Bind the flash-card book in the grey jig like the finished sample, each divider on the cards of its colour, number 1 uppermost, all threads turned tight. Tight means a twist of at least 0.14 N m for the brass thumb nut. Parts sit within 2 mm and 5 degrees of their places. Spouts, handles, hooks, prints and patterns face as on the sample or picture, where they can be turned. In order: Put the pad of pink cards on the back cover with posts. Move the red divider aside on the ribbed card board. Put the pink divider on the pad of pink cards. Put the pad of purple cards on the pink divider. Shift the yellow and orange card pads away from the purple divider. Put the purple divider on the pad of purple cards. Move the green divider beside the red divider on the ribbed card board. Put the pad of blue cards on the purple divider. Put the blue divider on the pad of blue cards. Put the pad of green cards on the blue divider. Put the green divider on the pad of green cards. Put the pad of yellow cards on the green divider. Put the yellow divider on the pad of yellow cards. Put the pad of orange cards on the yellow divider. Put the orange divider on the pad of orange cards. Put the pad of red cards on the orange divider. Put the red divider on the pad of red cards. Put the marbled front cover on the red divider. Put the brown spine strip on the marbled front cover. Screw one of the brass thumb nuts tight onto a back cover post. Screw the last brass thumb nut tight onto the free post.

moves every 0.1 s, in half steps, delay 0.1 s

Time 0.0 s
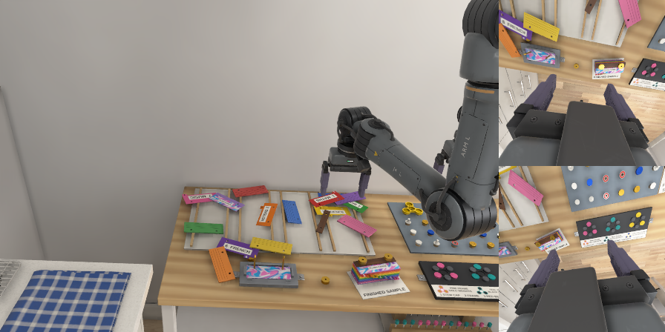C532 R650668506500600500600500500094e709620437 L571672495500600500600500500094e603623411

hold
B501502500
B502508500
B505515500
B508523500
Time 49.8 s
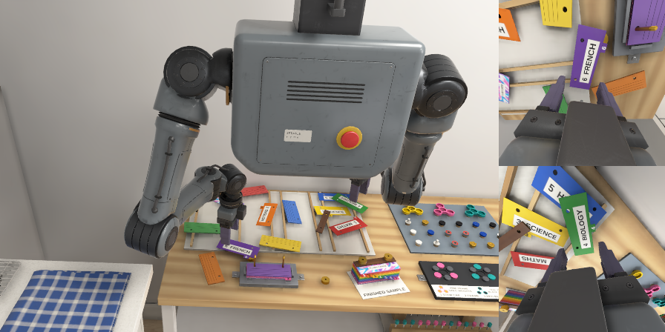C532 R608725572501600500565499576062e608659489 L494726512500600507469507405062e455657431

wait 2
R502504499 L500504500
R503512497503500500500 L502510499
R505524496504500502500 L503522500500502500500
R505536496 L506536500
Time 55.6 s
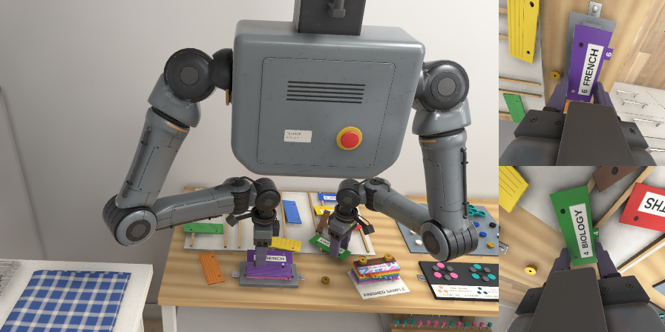C532 R581736510500600499565501576049e619660439 L518722484500600501500501400049e441655438

L500516500
L500524500
L500532500
L499536498
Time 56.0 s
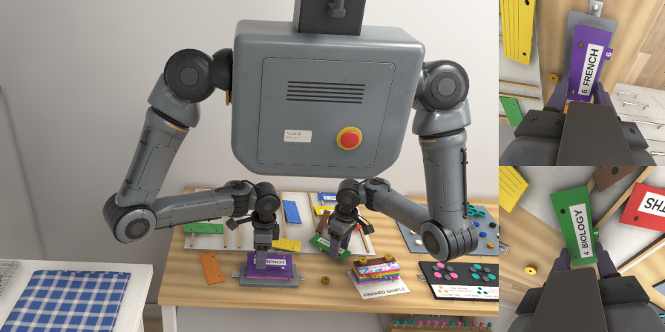C532 R581736510500600499565501576049e619660439 L518725484500600501500501400049e440656441

L500536500
L500524500500500497500
L500512500
L500506497
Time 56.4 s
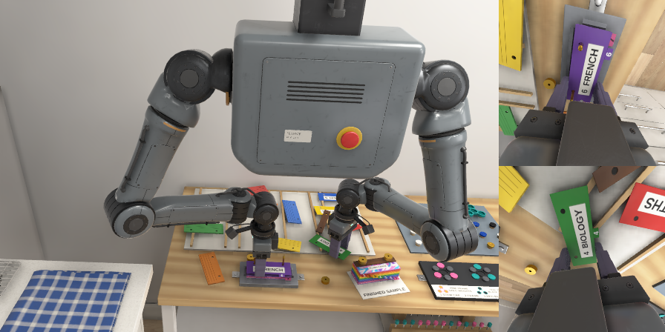C532 R581736510500600499565501576049e619660439 L518733484501600501500501400049e439656445

hold
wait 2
R500500500500500500513 L500500500500500500513
hold
hold
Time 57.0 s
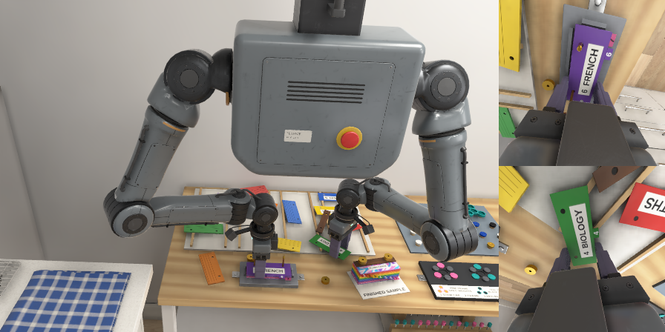C532 R581736510500600499565501576049e619660439 L518733484501600501500501400049e439656446

hold
hold
hold
hold
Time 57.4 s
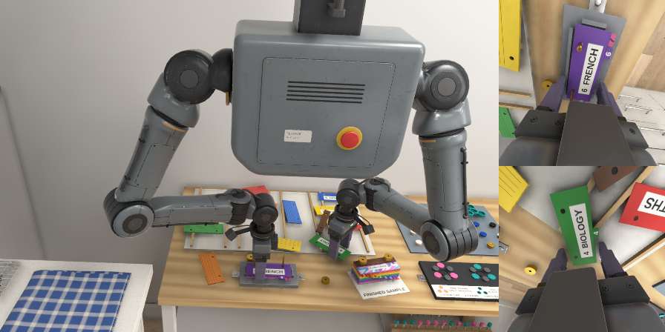C532 R581736510500600499565501576062e619660439 L518733484501600501500501400062e439656446

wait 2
L500498500
R498498501 L500496500
R498488501 L500488500
R500474503 L500476500
R502458514503500497500 L501460502
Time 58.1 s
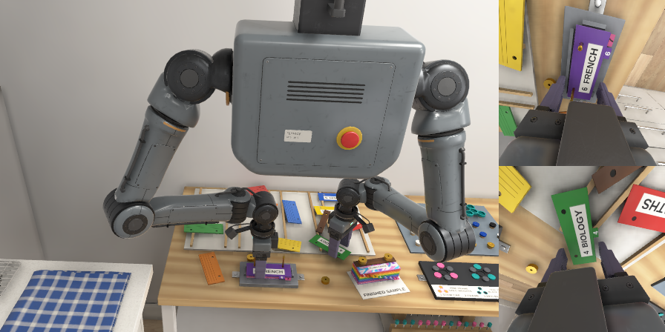C532 R580733510500600499565501576062e615660437 L518730484501600501500501400062e439656444

R506448532505500496495 L502450509500504503500
R522448558505500496500 L507454523500512503500
R533456577502500496500 L516462542500520503500
R542472591500500497495 L526478565500534503500
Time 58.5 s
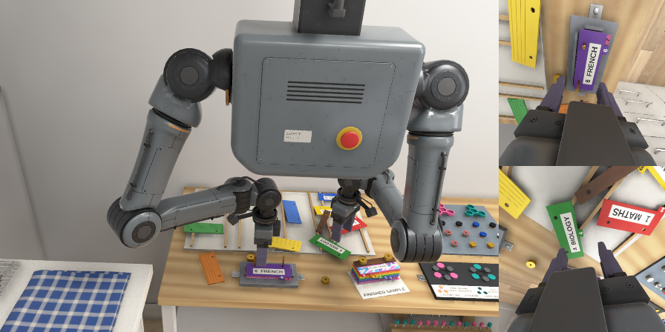C532 R585722521502600502565497576057e595663440 L519721489500600501491501400062e448657437

R551486597502500499495 L536492586500546506500
R559492600502500499495 L542504602498552507500
R558496599502500499495 L544510610498558507500
R555498596502500499496 L544514613498560507500
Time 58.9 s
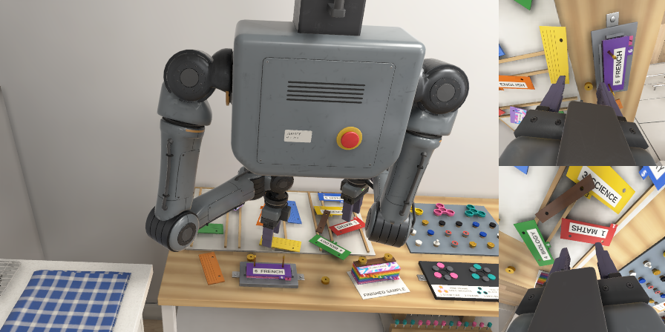C532 R595721540502600502565497576047e590665455 L527721507496600500459499409062e464663443

R554500588500502500500 L545518615497560508500
R550500568500502503500 L547518613495560507500
R541500547498500504500 L544516613495560507500
R524502524 L541514610495560507500
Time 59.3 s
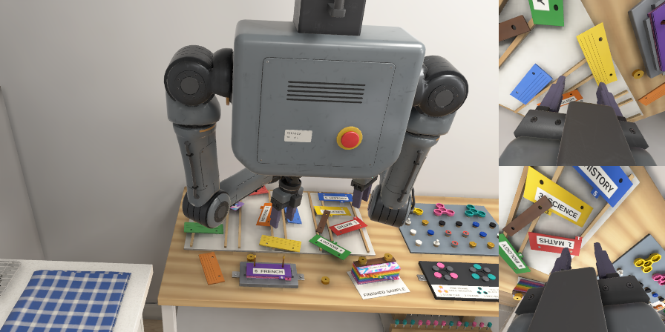C532 R607721558501600501566499575046e597664476 L538725535490599500419492441062e484663474

R509502511498500501500 L543510609494558505500
L539504599494552505500
L533502586494544505500
R500500497 L523502562495534504500
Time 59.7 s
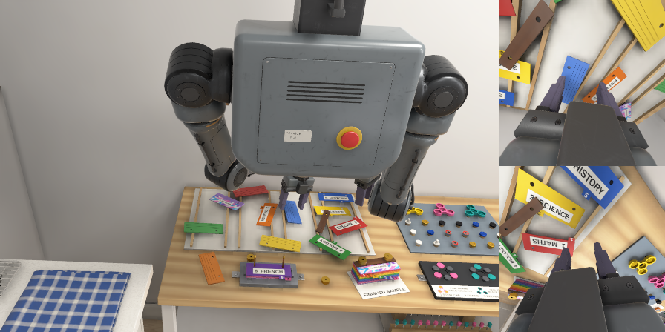C532 R608721559500600500566500575046e597663478 L547726557485599500403486478062e494652501

L516500542496522501500
L507500520497512500500
L502500509
L501502502500502500500
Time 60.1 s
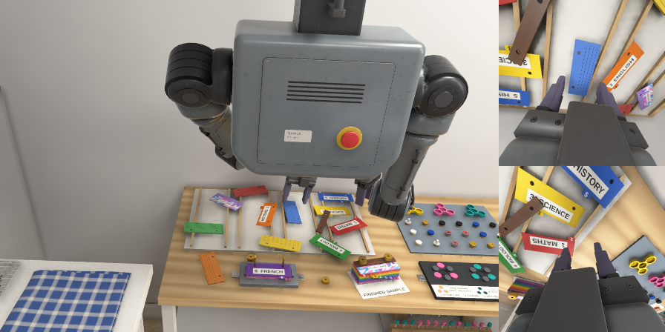C532 R608721559500600500566500575046e597663477 L549726563484599500402484490062e498646508

hold
L500500500
hold
hold
hold
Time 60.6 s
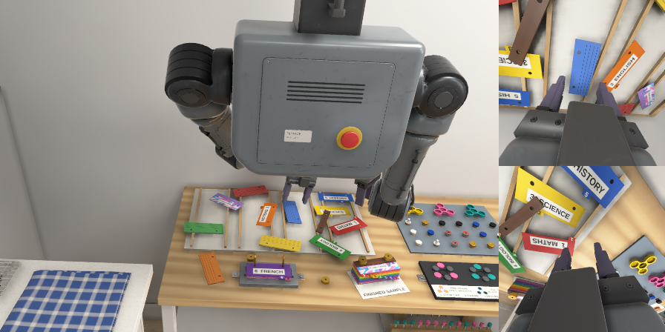C532 R608721559500600500566500575046e597663477 L549726563484599500402484490062e498646508

L500504500
L497510500
L494522500
L494534500
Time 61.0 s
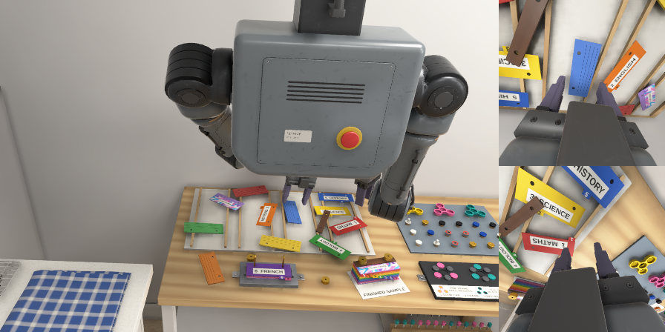C532 R608721559500600500566500575046e597663477 L549729563484599500402484490062e498645509

L493538501
L494534500
L497524500
L500512500
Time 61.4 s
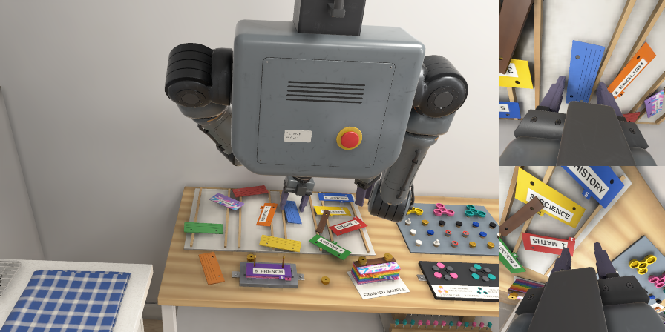C532 R608721559500600500566500575046e597663477 L547736563484599500402484490062e498644510

hold
hold
L499500498500498500484
hold
hold
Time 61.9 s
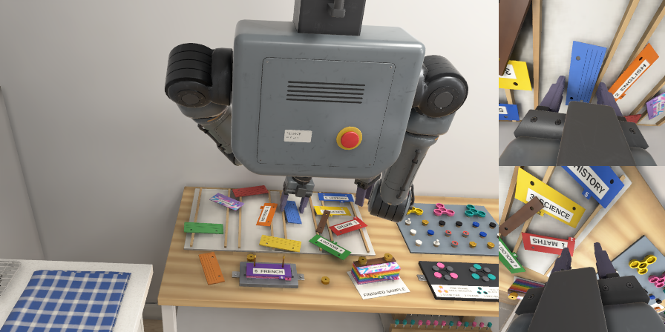C532 R608721559500600500566500575046e597663477 L547736563484599500402484489062e499644510

hold
hold
hold
hold
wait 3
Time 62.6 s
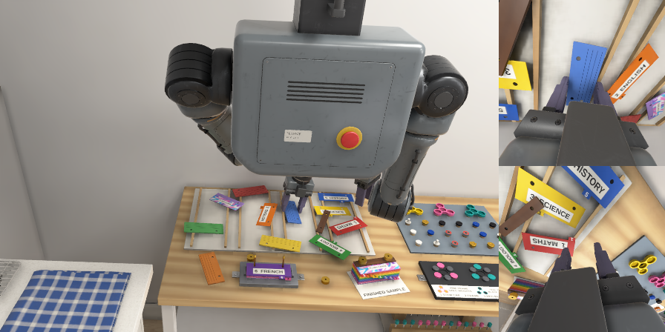C532 R608721559500600500566500575046e597663477 L547736563484599500402484489049e499644510

L500500500500500500495
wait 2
R495502507500494500500 L500496500
R487506519500486500500 L500490500
R472510541499470498500 L497476500
R457516560499456498516 L496460495502498499500e481522479
